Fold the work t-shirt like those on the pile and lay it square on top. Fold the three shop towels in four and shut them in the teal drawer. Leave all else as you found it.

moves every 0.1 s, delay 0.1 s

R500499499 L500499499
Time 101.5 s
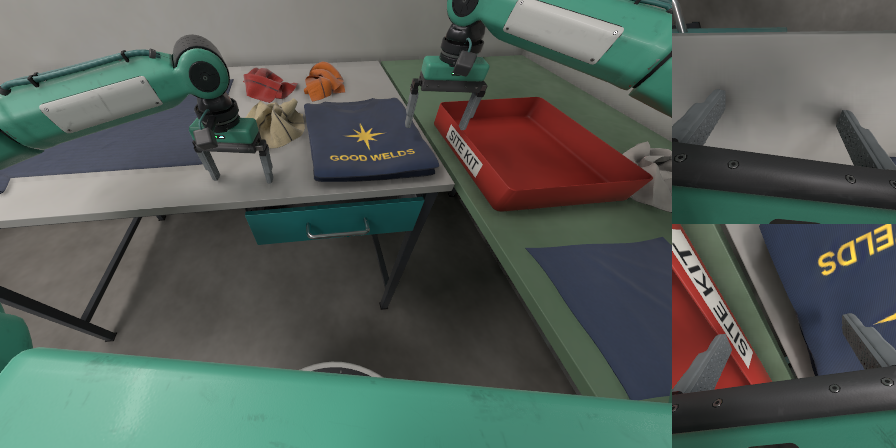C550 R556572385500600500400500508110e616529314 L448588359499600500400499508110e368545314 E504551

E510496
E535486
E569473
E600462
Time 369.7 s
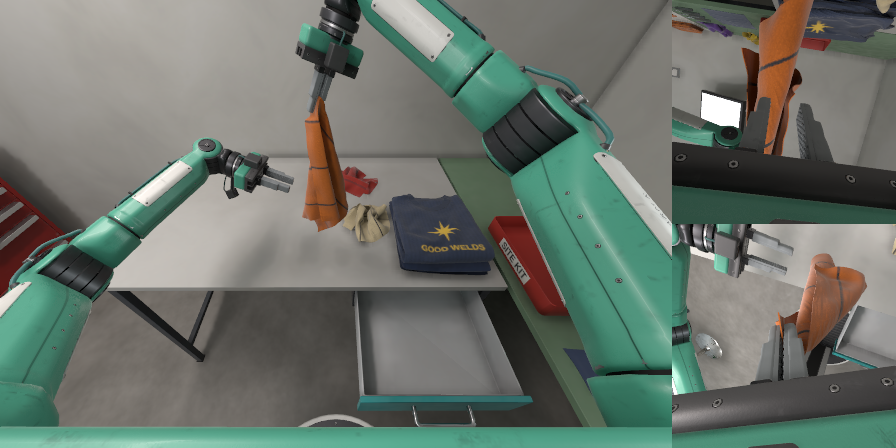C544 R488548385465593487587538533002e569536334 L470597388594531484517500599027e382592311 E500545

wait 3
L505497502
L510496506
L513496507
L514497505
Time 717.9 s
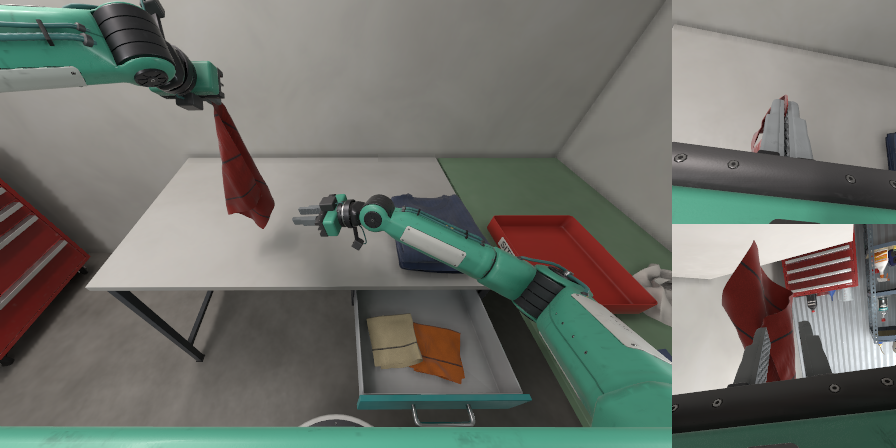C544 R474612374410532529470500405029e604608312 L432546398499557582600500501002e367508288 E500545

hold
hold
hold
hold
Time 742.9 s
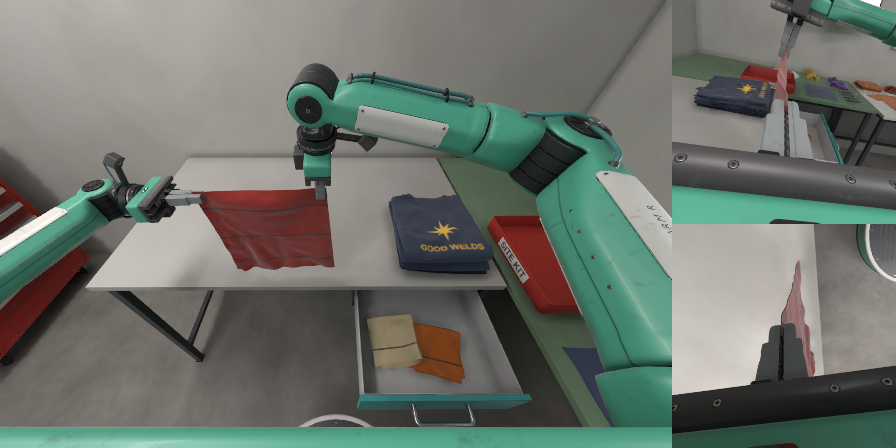C544 R492585362500599514501514401002e582545334 L426585360600497501501500400002e349586269 E500545

hold
hold
hold
L502498499
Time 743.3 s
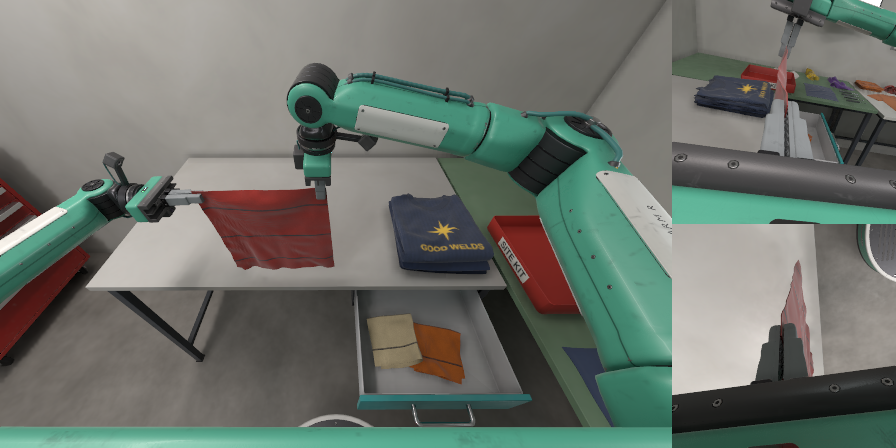C544 R492585362500599514501514401002e582545334 L426585360600497501501500400002e348586269 E500545

hold
hold
hold
hold
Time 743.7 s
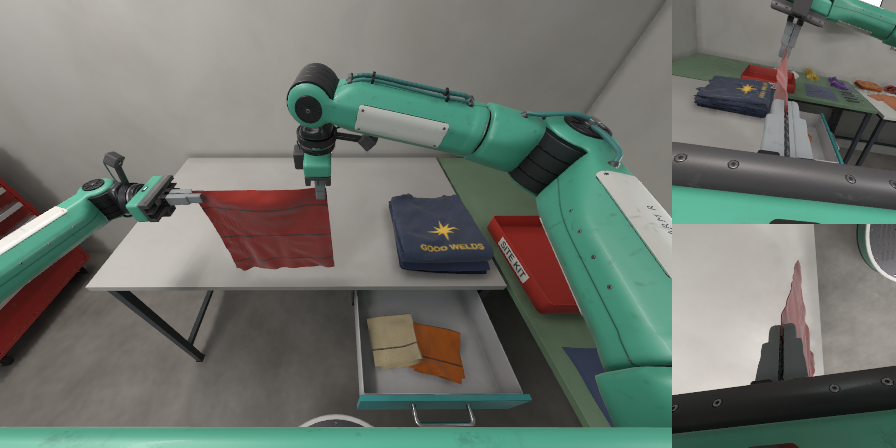C544 R492585362500599514501514401002e582545334 L426584360600497501501500400002e349586269 E500545

hold
hold
hold
hold
hold
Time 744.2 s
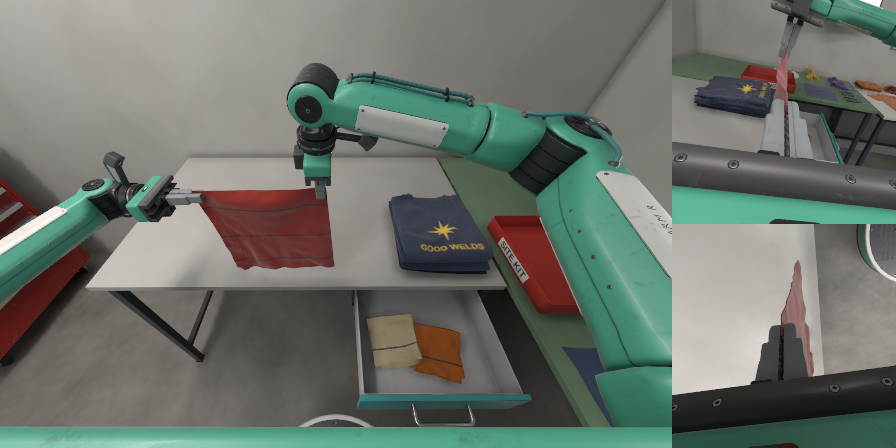C544 R492585362500599514501514401002e582545334 L426584360600497501501500400002e349586269 E500545

hold
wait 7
R501504501 L501503500502499500500
R501511503501500500500 L500508502505499501500e506513504
R502518506502499500500 L500514506507499501500e510520506
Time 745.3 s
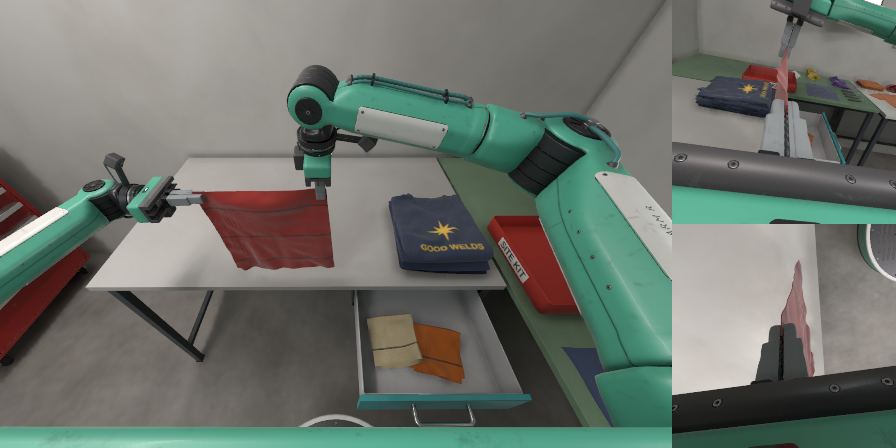C544 R492586363500599514501514401002e582545334 L426586361600497501501502400002e349586269 E500545

R502522510503499500500 L500518510508498501500e512523508
R502524513503500500500 L500520513507498501500e515525510
R502523516 L501521515506498501500e518527512
R501521518502500500500 L501520518505498501500e521528515
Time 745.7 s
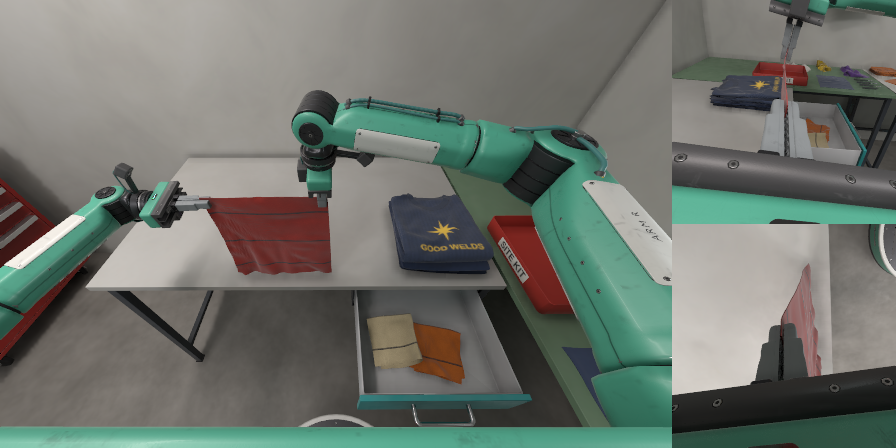C544 R492596368500598518501518402002e582550335 L425594366600498503503512401002e353596271 E500545

R501520520503500500500 L501519520504498501500e524528518
R501519522 L501519521504498501500e522520519
R501519521502500501500 L501518521503498502500e518511519
R500519521502500501500 L501519521503498502500
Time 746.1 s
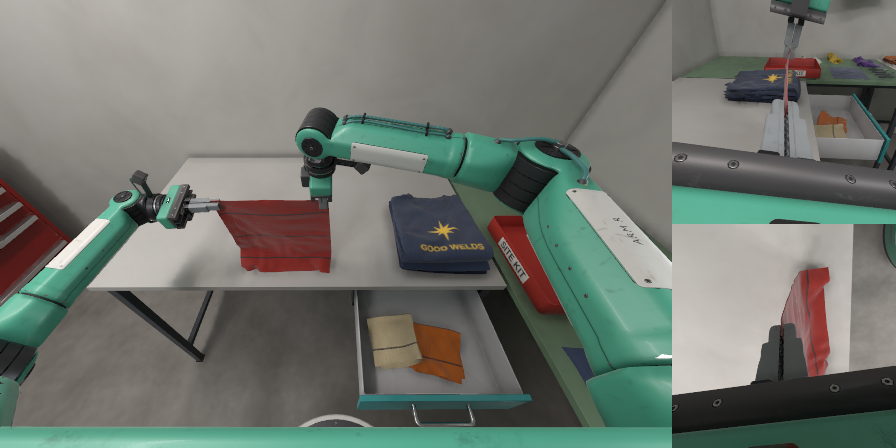C544 R492606377500598520501520402002e580554335 L425603375600499505505518402002e362606278 E500545

R500519520502500500500 L502520520503498502500
R501520520502500500500 L502520520502498502500
R501519519502500500500 L501520520502498502500
R501520519502500500500 L501520519503498502500
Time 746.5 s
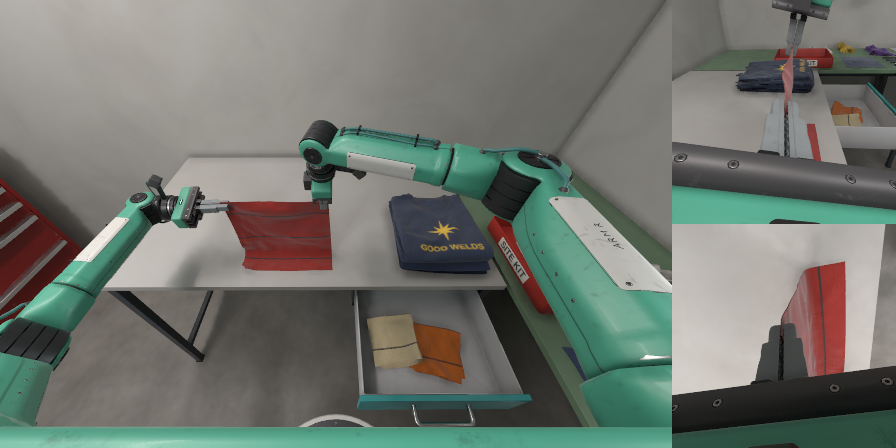C544 R492614386500598522501522402002e578559335 L425612384600502508507522403002e369609285 E500545

R500520519503499500500 L501521518503498502500
R501521519504500500500 L501520519503498502500
R501521519504500500500e490511500 L501521519503499503500
R501521518504500501500e491509500 L501521518503499503500
